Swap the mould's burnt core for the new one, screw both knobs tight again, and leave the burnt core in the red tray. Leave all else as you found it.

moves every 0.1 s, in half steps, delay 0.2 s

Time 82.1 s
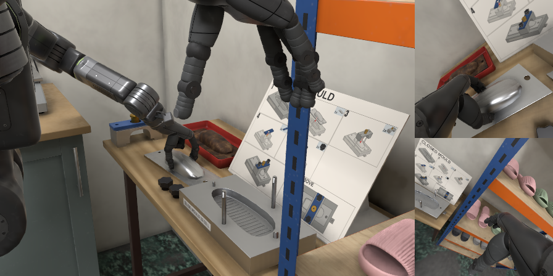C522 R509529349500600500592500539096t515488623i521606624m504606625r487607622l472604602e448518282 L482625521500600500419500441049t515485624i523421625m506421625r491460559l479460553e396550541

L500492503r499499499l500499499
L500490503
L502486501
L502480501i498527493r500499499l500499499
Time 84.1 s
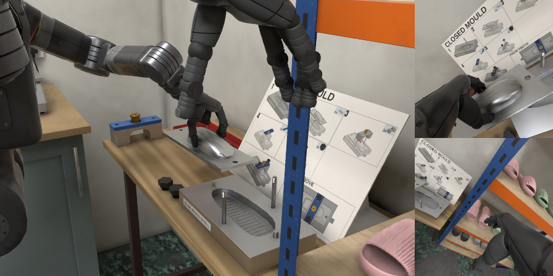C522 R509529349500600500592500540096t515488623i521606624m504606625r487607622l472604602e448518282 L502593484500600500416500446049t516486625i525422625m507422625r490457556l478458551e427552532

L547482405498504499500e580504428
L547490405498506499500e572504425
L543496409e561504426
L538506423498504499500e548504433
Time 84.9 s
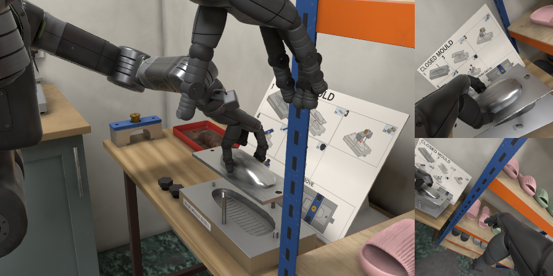C522 R510529349500600500592500539096t515488623i521606624m504606625r487607622l472604602e448518282 L520595449500600499413499451049t517486625i525422625m507422625r490457556l478458551e454555505

L499552502t503450480e488522493
L497538500e492516494
L499518502e497508498
Le501500498
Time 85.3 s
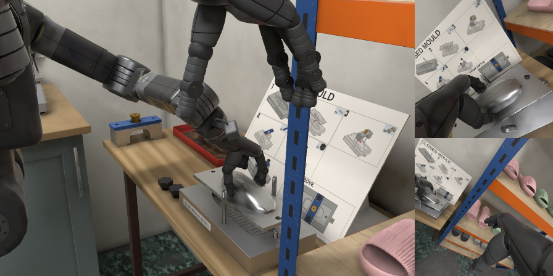C522 R510529349500600500592500540096t515488623i521606624m504606625r487607622l472604602e449518282 L520607448500600499413500451049t516486625i525422625m507422625r490457556l478458551e452560502

hold
hold
hold
hold
L496492502
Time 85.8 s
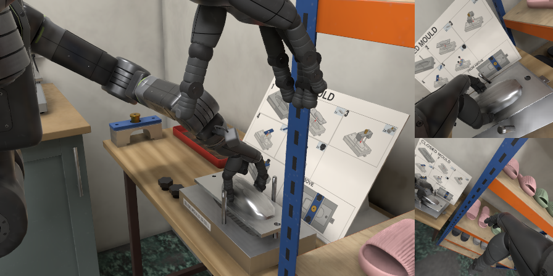C522 R510529349500600500592500539096t515488623i521606624m504606625r487607622l472604602e449518282 L520609448500600499413500451049t516486625i525422625m507422625r490457556l478458551e451562502

L496490502
L496490502
hold
hold
L499502502500502500500
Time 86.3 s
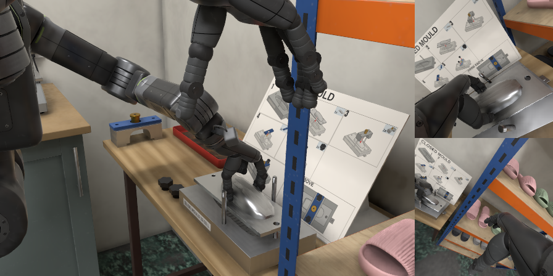C522 R510529349500600500592500540096t515488623i521606624m504606625r487607622l472604602e449518282 L520609448500600499413500451049t516486625i525422625m507422625r490457556l478458551e451562502

L500514503500502503500
L500522503
L499520502
L497510500
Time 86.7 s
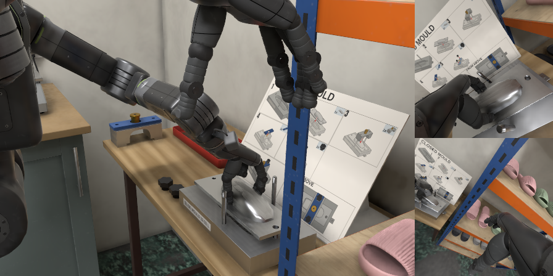C522 R510529349500600500592500540096t515488623i521606624m504606625r487607622l472604602e449518282 L520612449499600499412499452049t515486625i525422625m507422625r490457556l478458551e451562502

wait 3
L499498502t503461489i498520496m499520494
Lt501486498i499507499m499507498
Lt500501500i500499500m500499500
Lt500501500i500499500m500499500
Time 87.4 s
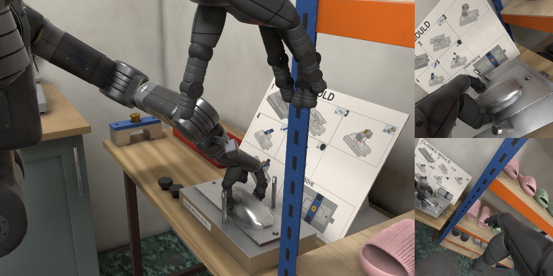C522 R510529349500600500592500540096t515488623i521606624m504606625r487607622l472604602e449518282 L520615449499600499412499452049t515486625i525422625m507422625r490457556l478458551e450564501

Lt500501500i500498500m500498500
L497494500t500501500i500498500m500498500
L496476502t500505499i500495500m500495500r500501501l500501501
L498452503t500508499i500491500m500491500r500501502
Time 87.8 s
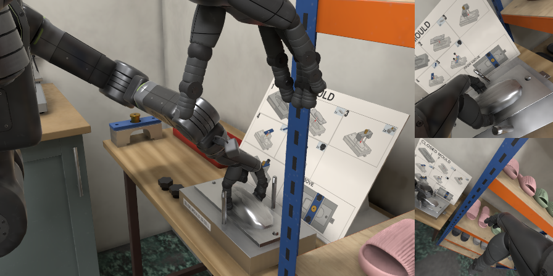C522 R509529349500600500592500540096t515488623i521606624m504606625r487607622l472604602e448518282 L520615448499600499412499452054t515489625i525420625m507420625r490457556l478458551e450563501

L499426504t500505500i499493500m500493500r500502506l501502505e517468511
L495410509500502500500t500502500r500501504l500501503e519460518
L480420535500510500500t500504500i499494500m500494500r500501507l501502506e494464546
L462450564500518500500t500509500i500489500m500489500r500501505l500501504e462474577
